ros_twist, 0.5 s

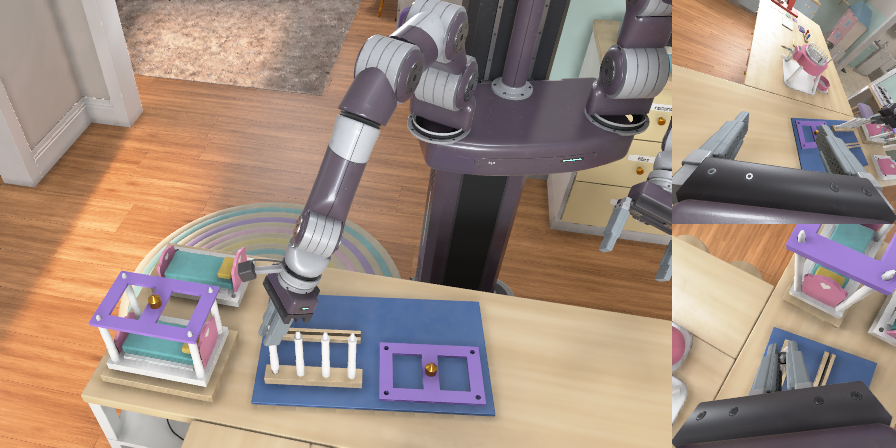R 458 -542 144, 16 -40 -90, -93 -36 0, 13. L 450 69 268, 67 -52 -53, -41 -85 32, 94. Base. Camera 1100 -484 1007, -72 6 -69, 8 100 0

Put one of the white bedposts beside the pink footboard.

right_twist: {linear: {x: -0.102, y: -0.045, z: 0.082}, angular: {x: 0.00, y: 0.00, z: -0.19}}
right_gripper: {position: 0.000}
left_twist: {linear: {x: 0.000, y: 0.000, z: 0.000}, angular: {x: 0.00, y: 0.00, z: 0.00}}
left_gripper: {position: 0.094}
cmd_vel: {linear: {x: 0.000, y: 0.000}, angular: {z: 0.000}}
